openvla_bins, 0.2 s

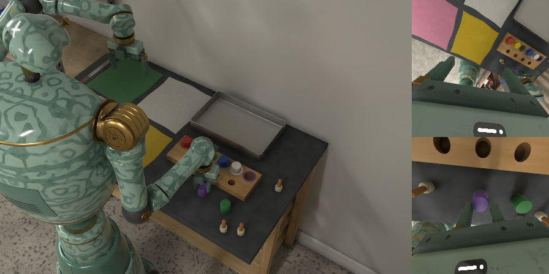R -13 182 1649, -1 67 75, 96 21 -18, 35. L -264 -234 1579, 0 67 75, 94 26 -24, 110. Base. Camera 1413, 0 -66 -75

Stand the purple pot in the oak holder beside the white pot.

129 113 111 128 128 128 40 128 128 128 128 128 128 255 128 128 128
